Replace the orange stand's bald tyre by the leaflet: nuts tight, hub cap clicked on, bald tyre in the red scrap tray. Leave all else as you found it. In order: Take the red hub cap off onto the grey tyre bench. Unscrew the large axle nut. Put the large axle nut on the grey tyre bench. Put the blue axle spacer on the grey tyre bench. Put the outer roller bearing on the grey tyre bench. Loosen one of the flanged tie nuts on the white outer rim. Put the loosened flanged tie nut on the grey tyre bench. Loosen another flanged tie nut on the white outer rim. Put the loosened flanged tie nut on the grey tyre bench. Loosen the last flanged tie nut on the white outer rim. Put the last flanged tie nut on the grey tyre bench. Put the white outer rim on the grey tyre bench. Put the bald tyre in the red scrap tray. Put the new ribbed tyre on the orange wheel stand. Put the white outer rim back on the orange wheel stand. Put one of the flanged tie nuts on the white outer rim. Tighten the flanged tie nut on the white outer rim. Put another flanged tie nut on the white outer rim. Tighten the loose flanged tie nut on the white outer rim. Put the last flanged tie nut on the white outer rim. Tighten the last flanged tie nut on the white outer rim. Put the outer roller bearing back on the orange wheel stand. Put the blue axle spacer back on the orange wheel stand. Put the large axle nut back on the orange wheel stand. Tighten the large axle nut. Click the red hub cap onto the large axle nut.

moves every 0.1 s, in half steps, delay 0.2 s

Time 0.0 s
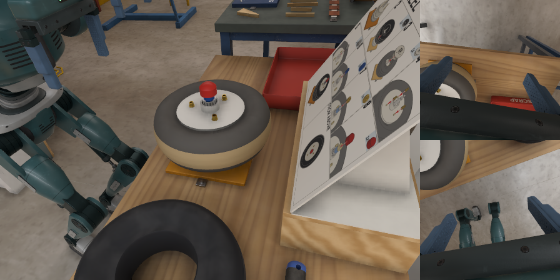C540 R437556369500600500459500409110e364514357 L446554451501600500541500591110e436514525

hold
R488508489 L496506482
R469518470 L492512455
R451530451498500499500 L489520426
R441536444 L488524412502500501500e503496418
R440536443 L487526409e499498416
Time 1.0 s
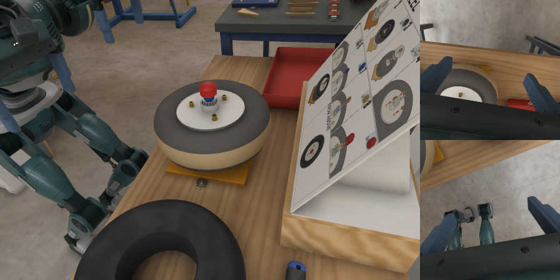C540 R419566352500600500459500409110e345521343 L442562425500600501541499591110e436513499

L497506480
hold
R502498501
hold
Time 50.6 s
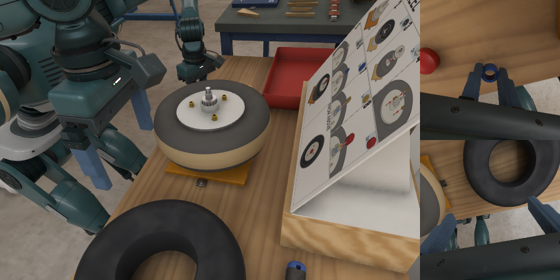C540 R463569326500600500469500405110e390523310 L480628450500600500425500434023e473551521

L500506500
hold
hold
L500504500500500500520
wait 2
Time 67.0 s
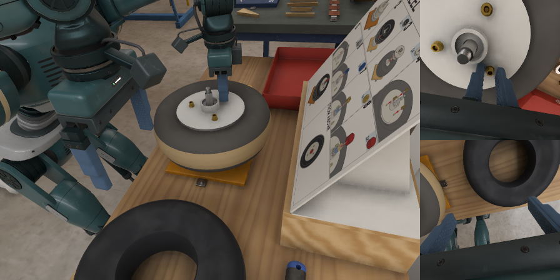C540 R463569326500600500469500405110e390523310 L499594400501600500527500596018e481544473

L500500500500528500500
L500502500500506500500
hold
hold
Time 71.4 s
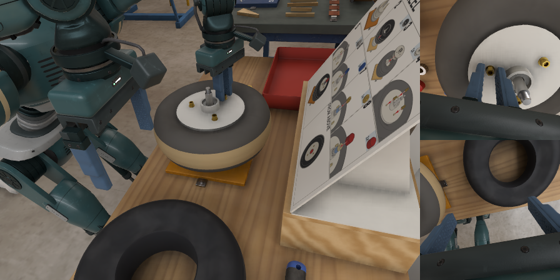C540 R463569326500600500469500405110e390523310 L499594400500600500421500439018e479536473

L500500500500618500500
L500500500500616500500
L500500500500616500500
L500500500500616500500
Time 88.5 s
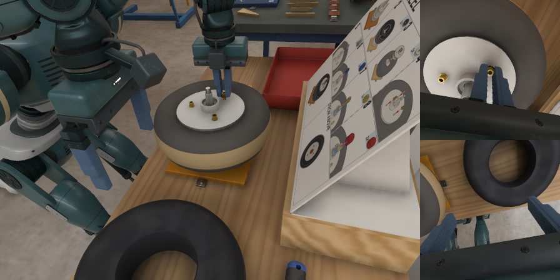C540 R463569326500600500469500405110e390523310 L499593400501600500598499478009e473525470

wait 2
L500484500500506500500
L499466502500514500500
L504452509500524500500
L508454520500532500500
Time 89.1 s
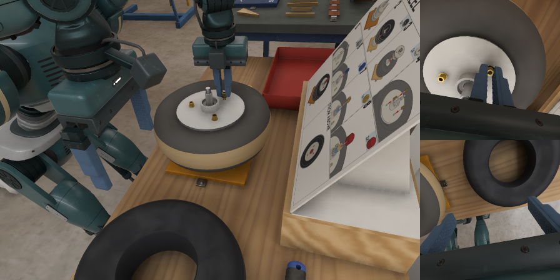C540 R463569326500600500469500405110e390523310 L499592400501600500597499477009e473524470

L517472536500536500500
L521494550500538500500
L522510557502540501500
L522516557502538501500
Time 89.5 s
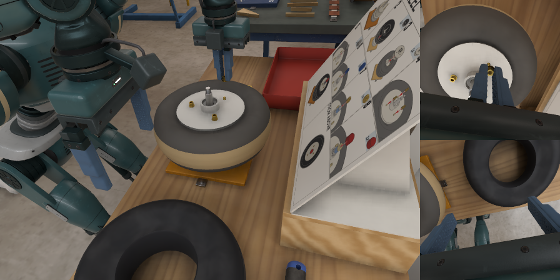C540 R463569326500600500469500405110e390523310 L501583406501600499589499454009e473523477

L523518555500538500500
L523518555500538500500
L523518555500538500500
L523518555500538500500e502512544
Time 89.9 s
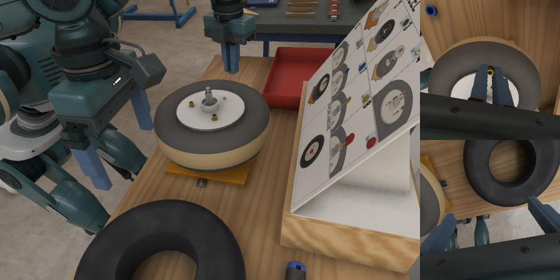C540 R463569326500600500469500405110e390523310 L505586416500600500575500434009e475525485

L525518556500538500500
L523518555501538498500
L523518555500538500500
L523518555500538500500
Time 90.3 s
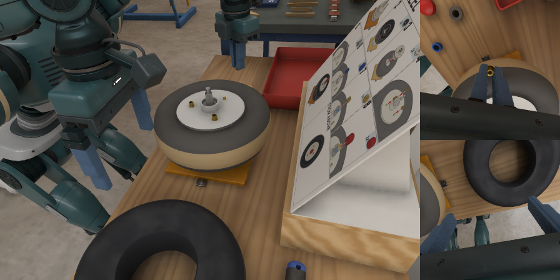C540 R463569326500600500469500405110e390523310 L510590428500600500554499416009e475528495

L522522552500538500500
L521530550502538501500
L519536546500538500500
L517544541501538498500
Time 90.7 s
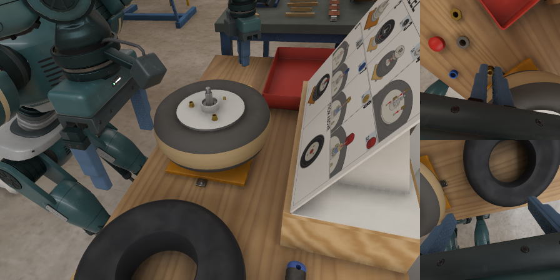C540 R463569326500600500469500405110e390523310 L515595441500600500525500403009e475534505

L511552531501538498500
L509558521500540500500
L505560512500540500500
L503560506500538500500e506522501
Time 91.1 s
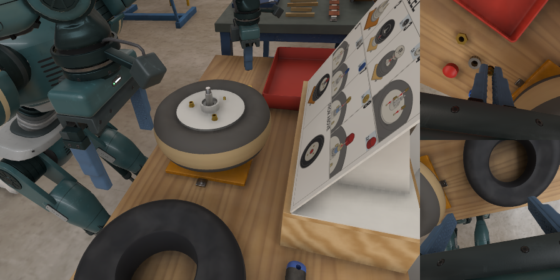C540 R463569326500600500469500405110e390523310 L518604449501600500498500400009e476540510

L501562503500538500500
L500562500500538500500
L500562500500536500500
L500558500498534499500
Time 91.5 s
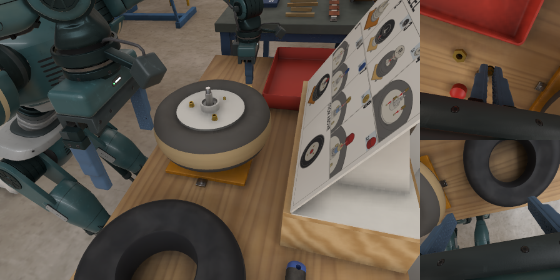C540 R463569326500600500469500405110e390523310 L519616450500600500473500404009e477544510

L500548500498524499500
L500534500500514500500
L501518498
hold
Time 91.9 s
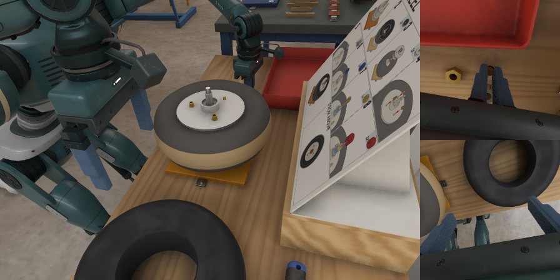C540 R463569326500600500469500405110e390523310 L519628450501600500451500413009e478550509

L500504500
hold
L500504500500500500510
L500504500500500500509
hold
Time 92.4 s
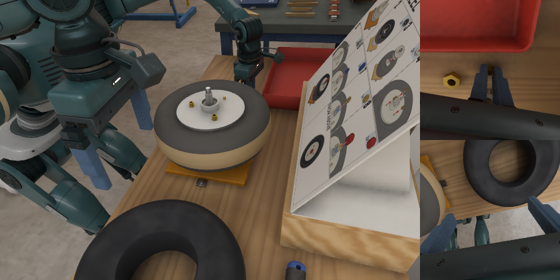C540 R463569326500600500469500405110e390523310 L519629450501600500449501414009e479551509

hold
L500494500
L500472500500512500500
L500446500500524500500
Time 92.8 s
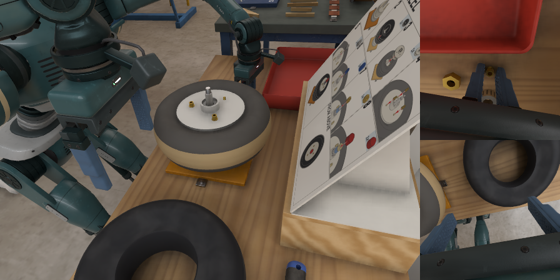C540 R463569326500600500469500405110e390523310 L519630450501600500449501414018e479551509

L500430500500532500500
L500430500500536500500
L498432499500538500500e491470504
L497432496500540500500e492472502
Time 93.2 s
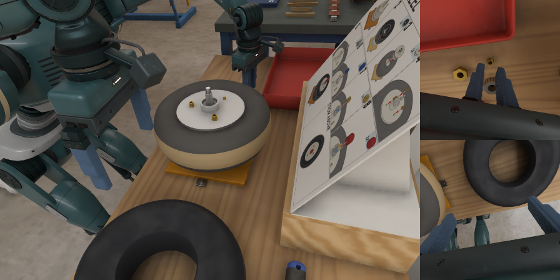C540 R463569326500600500469500405110e390523310 L519619450501600500435501424018e478548510

L493432492500540500500e494474499
L490436485500538500500e494472494
L482442475500538500500e498476487
L475448466502538501500e500480482
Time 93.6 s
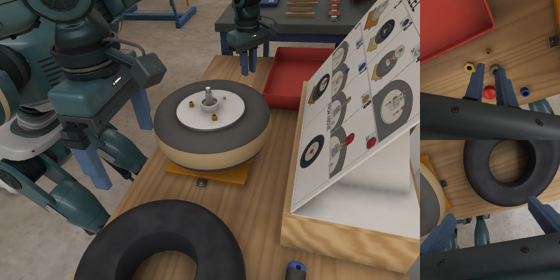C540 R463569326500600500469500405110e390523310 L518603448501600500414501449018e476541510

L468460458500538500500e502484479
L464470452500538500500e502484474
L462478448500538500500e504486471
L460480447500538500500e506490467
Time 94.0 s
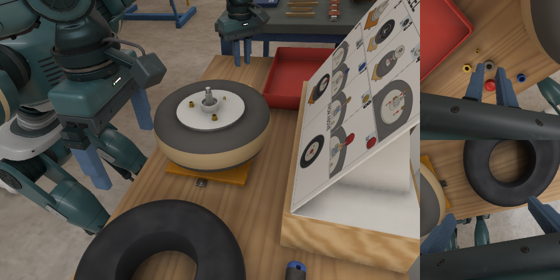C540 R463569326500600500469500405110e390523310 L512595441501600500404501471018e476537508

L460484447499538502500e504488466
L460486447499538502500e505492464
L461484445500538500500e504490462
L458486446500538500500
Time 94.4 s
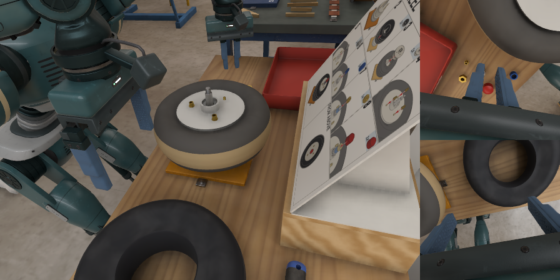C540 R463569326500600500469500405110e390523310 L503590428501600500400501502018e477534499

L458484446500538500500
L460484447500538500500
L460484447500538500500
L460486447500538500500
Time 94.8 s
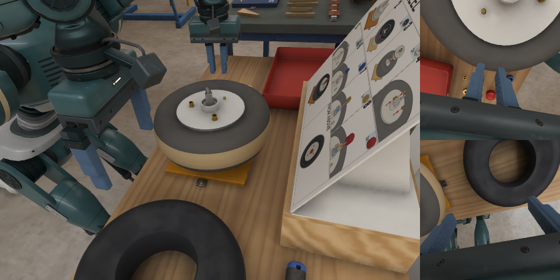C540 R463569326500600500469500405110e390523310 L496587418501600500404501526018e478533493

L461484445500538500500
L461484445500538500500
L458488446500538500500
L459496449499538502500e493494453
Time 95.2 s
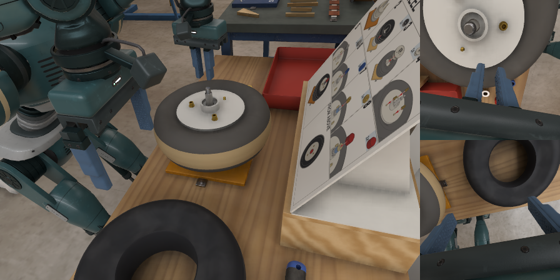C540 R463569326500600500469500405110e390523310 L487584407501600500415501552018e478532483

L468518458499538502500
L479540471500538500500
L490548485500532500500
L497540496500522500500
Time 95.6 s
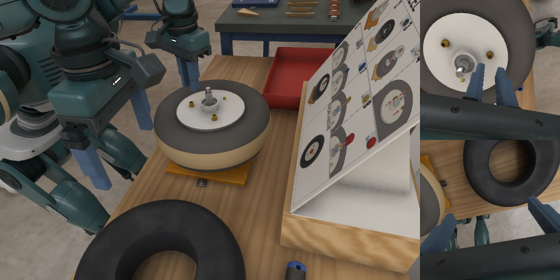C540 R463569326500600500469500405110e390523310 L480585397500600500432500574018e477531473

L500530500500514500500
L500524500500508500500
L500514500
L500506500
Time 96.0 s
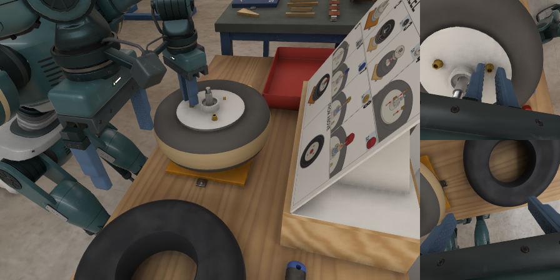C540 R463569326500600500469500405110e390523310 L479594396500600500445500583018e479536471

hold
hold
L502500501498532499500
L502500501498564499500
L500500500500592500500
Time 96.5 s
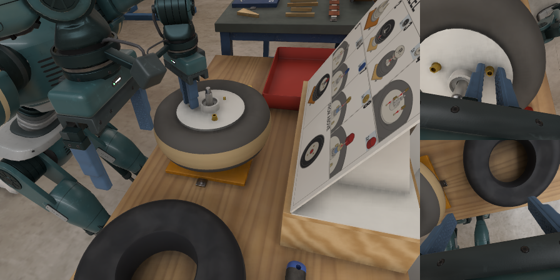C540 R463569326500600500469500405110e390523310 L479595396500600500445500583018e479537471

L498500499500606500500
L500500500500614500500e504512497
L502500501500616500500
L500500500500618500500
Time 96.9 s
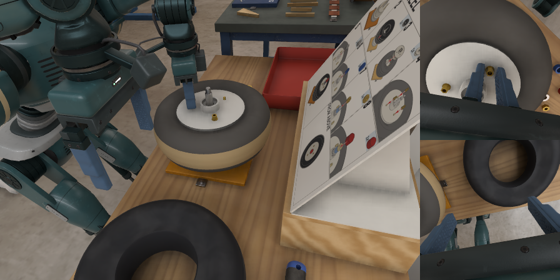C540 R463569326500600500469500405110e390523310 L479595396501600500501500600018e480540471

L500500500500616500500
L500500500500616500500
L500500500501610498500e501506498
L500500500501570498500
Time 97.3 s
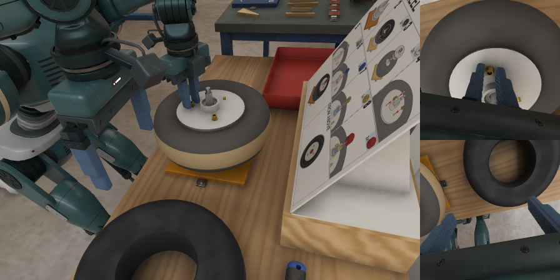C540 R463569326500600500469500405110e390523310 L479595396500600499575500566018e481544471

L498500499500528500500
hold
L500500500500500500482
hold
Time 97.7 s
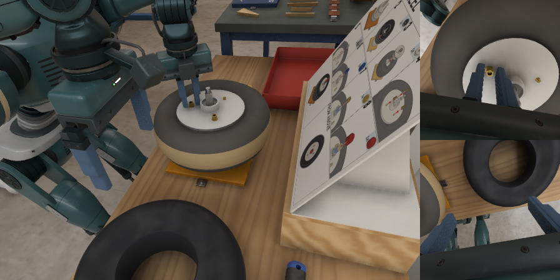C540 R463569326500600500469500405110e390523310 L479595396501600500598499520018e481545471

hold
hold
hold
hold
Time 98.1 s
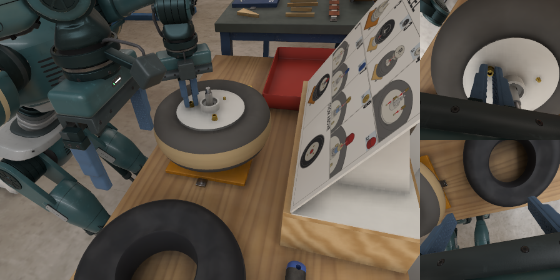C540 R463569326500600500469500405110e390523310 L479595396501600500598499520009e481545471

L500500500500478500500
L500500500500452500500
L500500500500420500500
L500500500500398500500
L500500500500388500500
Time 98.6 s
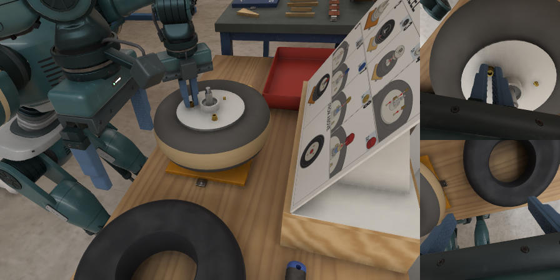C540 R463569326500600500469500405110e390523310 L479595396501600500591499541009e481544471

L500500500500386500500
L500500500500384500500e495480502
L502500501500384500500
L502500501500386500500
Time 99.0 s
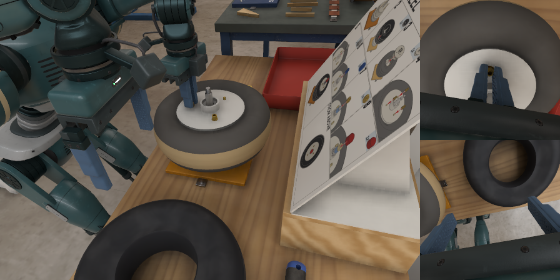C540 R463569326500600500469500405110e390523310 L479595396501600500543500590009e480542471

L502500501500386500500
L502500501500386500500
L502500501500384500500e491476500
L502500501500384500500
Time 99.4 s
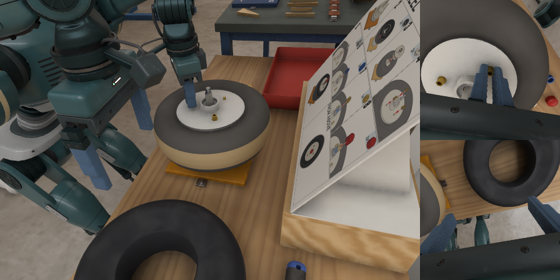C540 R463569326500600500469500405110e390523310 L479594396501600500463500593009e479538471

L502500501500384500500
L502500501500386500500
L501500503500384500500
L501500503500384500500e488472498
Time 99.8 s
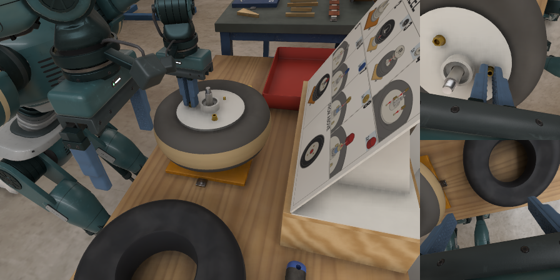C540 R463569326500600500469500405110e390523310 L479594396500600500407501536009e478534471

L501500503500386500500
L501500503502386501500
L499500502502384501500
L499500502502384501500
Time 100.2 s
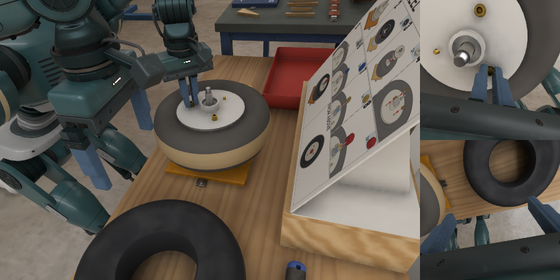C540 R463569326500600500469500405110e390523310 L479594396501600499415500447009e475528470

L499500502502384501500
L499500502502386501500e478468491
L499500502500386500500
L499500502500384500500
